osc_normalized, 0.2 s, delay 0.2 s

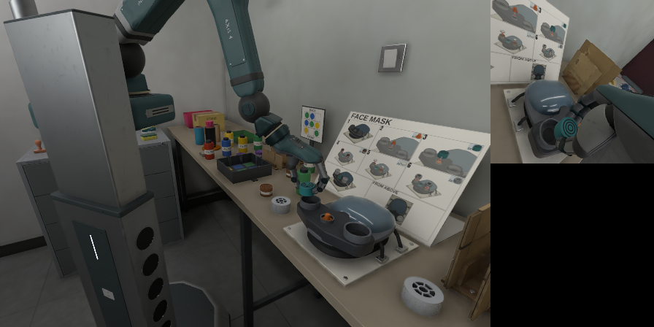R 80 -529 144, 11 -10 -99, -15 -98 8, 32, tips 15 22 124, 21 69 125, 4 69 125. Base. Camera -492 -613 420, 85 38 -36, 40 -92 -3

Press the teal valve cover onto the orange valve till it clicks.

[-0.078, -0.095, -0.023, 0.003, -0.003, -0.030, 0.65, 0.000, 0.000, 0.000, 0.000, 0.000, 0.000, 0.000, 0.000, 0.000, 0.000, 0.000, 0.000]
